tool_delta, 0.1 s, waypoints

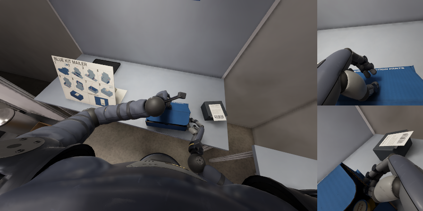R 170 562 237, -42 34 84, 90 0 44, 0, tips 14 38 124, 23 55 126, 6 50 121, -10 43 56, -22 42 51. L 60 498 313, 40 91 8, 18 0 -98, 15, tips 16 -33 124, 24 -63 126, 6 -64 125, -10 -40 66, -21 -39 60. Base. Camera 668, 0 86 52, 100 0 0

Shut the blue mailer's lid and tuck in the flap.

R502499501500500500500t501506499i499495498m500500500r500500500l500500500 L499501501500500500510t494510501i500499500m500500500r500500500l500499499 B500500501
